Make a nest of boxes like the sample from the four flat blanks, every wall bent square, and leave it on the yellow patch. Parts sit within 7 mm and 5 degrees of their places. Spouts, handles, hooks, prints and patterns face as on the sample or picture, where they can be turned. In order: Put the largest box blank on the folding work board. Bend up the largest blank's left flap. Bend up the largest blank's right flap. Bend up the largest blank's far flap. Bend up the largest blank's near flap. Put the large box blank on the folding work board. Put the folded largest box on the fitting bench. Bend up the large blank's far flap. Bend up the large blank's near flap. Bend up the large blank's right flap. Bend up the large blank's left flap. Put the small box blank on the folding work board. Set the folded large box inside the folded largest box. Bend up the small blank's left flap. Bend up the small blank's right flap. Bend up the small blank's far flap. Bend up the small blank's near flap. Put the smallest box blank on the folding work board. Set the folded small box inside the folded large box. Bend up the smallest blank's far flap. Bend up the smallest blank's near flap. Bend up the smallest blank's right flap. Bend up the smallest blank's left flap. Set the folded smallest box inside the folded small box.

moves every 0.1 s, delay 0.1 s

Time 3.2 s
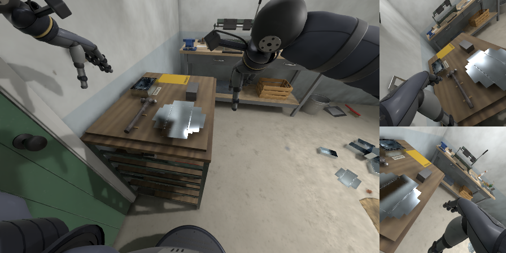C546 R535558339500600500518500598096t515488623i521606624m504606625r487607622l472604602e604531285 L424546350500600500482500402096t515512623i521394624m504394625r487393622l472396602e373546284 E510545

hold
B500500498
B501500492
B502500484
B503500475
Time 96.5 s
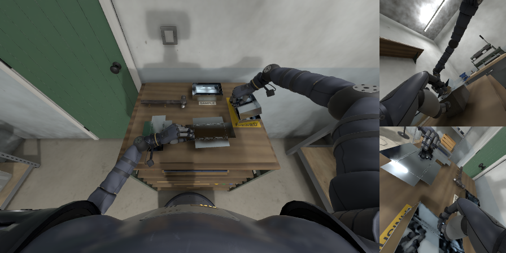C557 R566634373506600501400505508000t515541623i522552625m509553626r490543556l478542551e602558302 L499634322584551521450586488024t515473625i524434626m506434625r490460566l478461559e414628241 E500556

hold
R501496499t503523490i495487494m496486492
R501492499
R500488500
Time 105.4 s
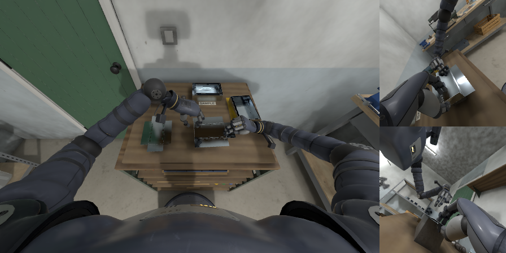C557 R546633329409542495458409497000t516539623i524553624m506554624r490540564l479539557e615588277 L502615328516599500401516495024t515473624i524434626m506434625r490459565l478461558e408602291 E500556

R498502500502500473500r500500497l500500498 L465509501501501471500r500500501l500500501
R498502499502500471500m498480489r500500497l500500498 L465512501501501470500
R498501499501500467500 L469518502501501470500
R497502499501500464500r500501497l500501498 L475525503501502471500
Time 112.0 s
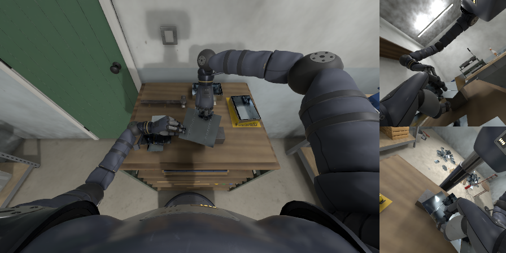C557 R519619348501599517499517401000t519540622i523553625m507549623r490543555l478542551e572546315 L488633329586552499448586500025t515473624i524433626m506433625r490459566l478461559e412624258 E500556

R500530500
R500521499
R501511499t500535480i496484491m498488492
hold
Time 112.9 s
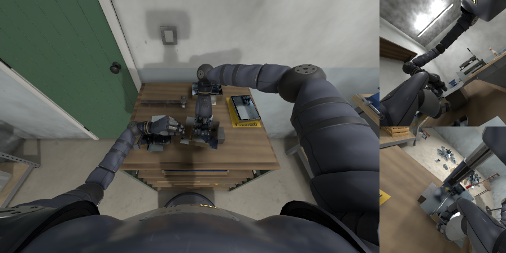C557 R520631348500599517499517401000t518538623i521551623m506549622r490543555l478542551e571554316 L488633329586552499448586500025t515473624i524433626m507433625r490459566l478461559e412624258 E500556

R500487500i498486492m499489493
R500477500
R500468500
R500465500
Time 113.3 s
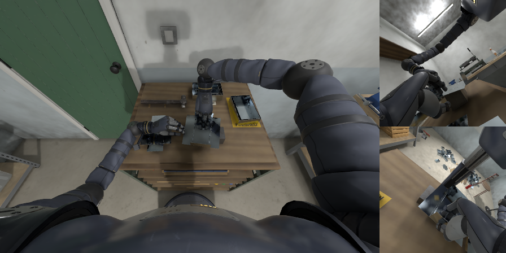C557 R519624347500599517499517401000t518539623i525551623m505550623r490543555l478542551e572551315 L488633329586552499448586500025t515473624i524433626m507433625r490459566l478461559e412624258 E500556

R500469500i494485493m500486492
R500479500i494484492m500484490
R500501500
R500522500
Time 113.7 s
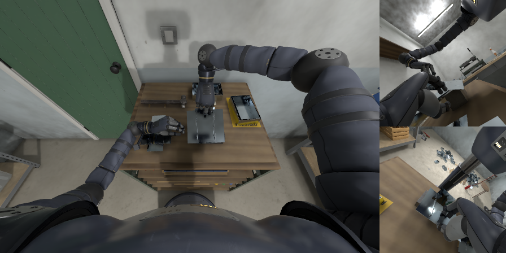C557 R519613348500598517499517402000t517540622i526551624m506552624r490543555l478542551e573545315 L488633329586552499448586500025t515473624i524433626m507433625r490459566l478461559e412624258 E500556

R500535500t502532482i496482491
R500536500
R500530500 Lm499500501
R500520499
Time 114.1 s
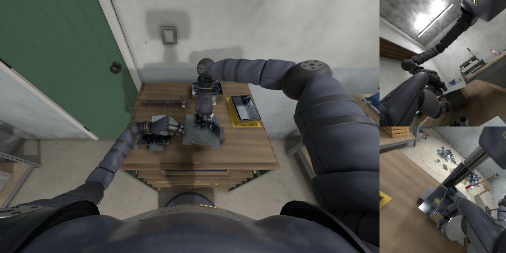C557 R519627348501599517499517401000t516540623i521552624m505550623r490543555l478542551e572551315 L488633329586552499448586500025t515473624i524433626m507433625r490459566l478461559e411624258 E500556

R500511499t503534481m499486492
hold
Rt503535480i499485492
hold
Rt502527487i500488494m499490494 L501500501500501500500
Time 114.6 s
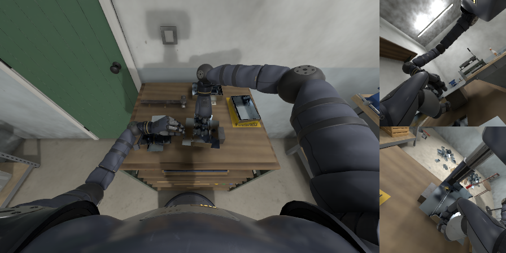C557 R519631348501599517499517401000t516538623i520551624m506550623r490543555l478542551e571555316 L488633329586552499448586500025t515473624i524433626m506433626r490459566l478461559e412624258 E500556

Rt501510496i501496498m500496498 L508500508500506500500
Rt500499500i500501500m500501500 L516500515500511500500
Rt499498500i499502501m499502500 L521500512500509500500
Rt499498499i499504500m499504500 L523501503t500496500i500505500m500505500
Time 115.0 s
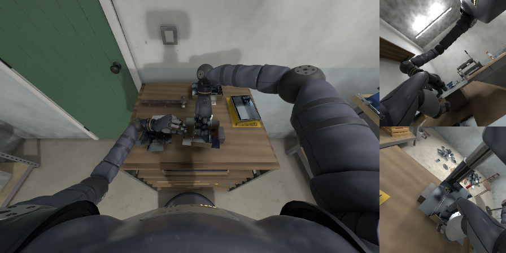C557 R520631348500599517499517401000t517537623i522551623m507550623r490543555l478542551e571555316 L490633331586551494449586503025t515473624i524433626m506433626r490459566l478461559e416623266 E500556

Rt499497499i500504500m499504500 L522502497t500495500i500506500m500506500
R499497499500500501500t499491500i500513501m500512501r500498504l500498504 L518502496500500499500t500495500i500506500m500506500
R500487500497504503500t499492501i502514502m500512502l500499503 L511499498500500498500t500495500i500506500m500506500
R501475502493509506500t500495501i502508501r500498507l501498506 L504495500500500497500t500496500i500506500m500506500
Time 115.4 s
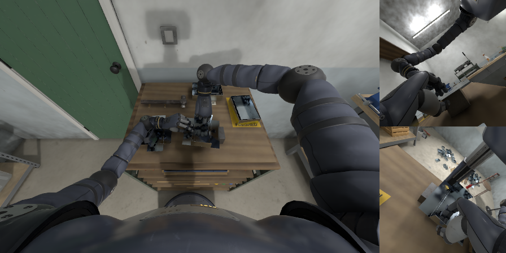C557 R519630348500599517499517401010t516532623i521558624m506557623r490543556l478541552e571554316 L500634332585551489450586506015t515469624i524439626m506439626r490459566l478461559e421624269 E500556

R503468501490512509500t500499501m500504501r500500504l501500503 L500492500500500496500t500501500i500506500m500506500
R505467500489514511500i501500500r500500502l500500503 L499493500500500496500i500507500m500501499
R509475498488517513500r500500502l500500502 L500495500t500497499i500503499m500502498
R514485496486519514500t500502500i501498500m500499500r500499504l501499503 Lt501481494i498507496m500508495r500500498l500500499
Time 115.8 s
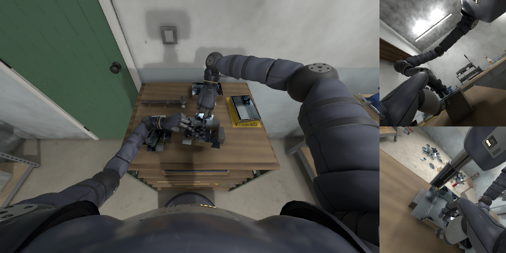C557 R520618347490599505481503402024t515527624i523566625m506566625r490541562l478540557e577553314 L501632331588546489454589506008t515468625i524445626m506445626r490459566l478461559e423624269 E500556

R521495493485519515500t500507499i500498500m500497499r500499503l501499502 Lt503467486i496513493m499515492r500500497l501500497
R526502490485519515500t500502500m500499500e539516481 L500500500t505463480i495519490m499518490r500500497
R529507487485519515500t500507498i500498499m500497499 Lt505466481m499518489r500500497l501499497
R531508486485520515500t500498501i500500501m500500501 L500502499500499502500m501519489r500500497
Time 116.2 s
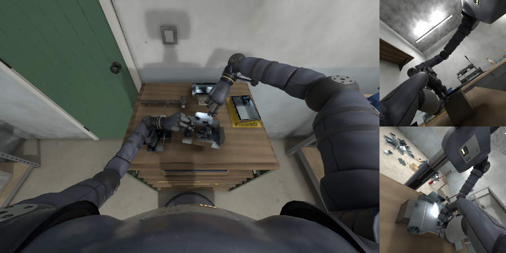C557 R526614345470595492459480411018t515531624i524564625m506564625r490540566l479539559e592558308 L501631332588545489455589506000t514461623i523447625m504446624r490459564l479461557e423624269 E500556

R532510486485520515500i500500501 L501508499500499510500t505467482r500500497l500499498
R532509486485519515500t500496501 L501512499501500519500m499519489r500500497l500500498
R532509485485519515500 L502512500503500526500e476490510
R533510486485519515500 L503509500503500531500m499519490r500499497l500499498
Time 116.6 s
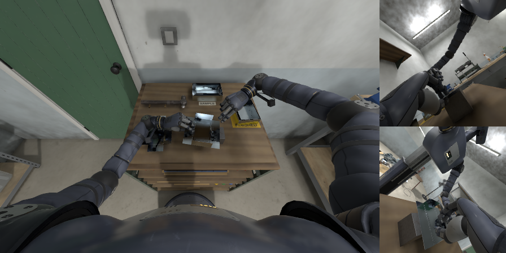C557 R540618338443581484443448437019t515530625i523564626m506564626r490540566l479539559e608568296 L501633332584554490447584507000t515462623i524447625m505445624r490460560l479460554e421623269 E500556

R533510486485519515500 L503506500503500536500
R531511486485520515500 L504505499504500540500t504466482m499520490l500499498
R526516487485520515500 L505506498505500542500t504464480i495518491m498518491r499499498
R519523489486519514500 L505506499505500543500
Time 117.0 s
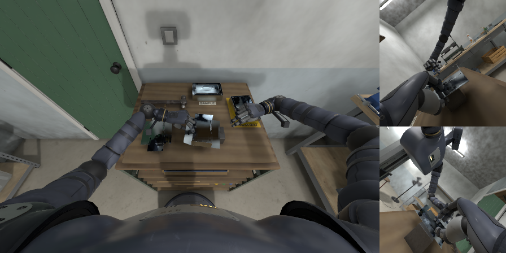C557 R553621331423562488443424468020t515529624i523564626m506564626r490540566l479539559e619575282 L502633332554584493417554511001t516462623i524447625m506446623r490459557l478459552e412615278 E500556

R508531494487517513500e500520486 L505508499505500543500
R498533498489514511500 L505508499505500543500
R487522500494508506500 L504509500505499541500i496515493r500499500l500499500
R479508501498503502500 L503509500505499539500i496512494
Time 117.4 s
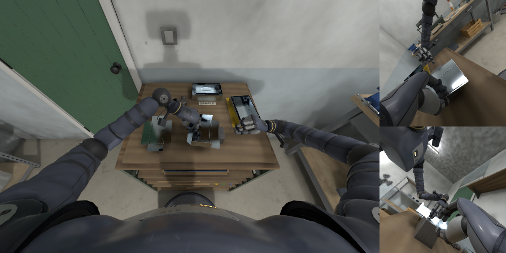C557 R557632328410545499455410498020t515529624i523564626m506564626r490540566l479539559e620584274 L503632332504600499401504513000t516463623i524450623m506449623r490458556l478459551e416603294 E500556

R476501501 L501508500504499534500
R478501501500499501500 L500507501504500528500
R486501501 L498507501502500518500
R495500502500500500500 L496506501501499510500i501510496m499514494
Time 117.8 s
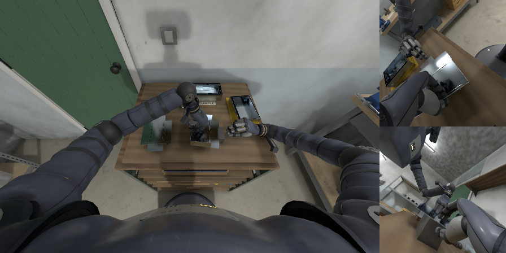C557 R548634328409542500458409500020t515529624i523564626m506564626r490540566l479539559e618587275 L504632331463593505408463512000t515464623i519452622m506449621r490457556l478458551e429594305 E500556

R499500501
L496507501
hold
hold
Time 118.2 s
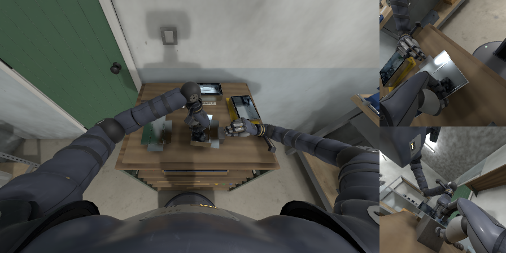C557 R546634328409542500458409500020t515529624i523564626m506564626r490540566l479539559e617587275 L504632331460592506409460512000t515464623i520451622m505450622r490457556l478458551e431594306 E500556

R500501502
R500501503
Lt505461479i500509496
hold
hold
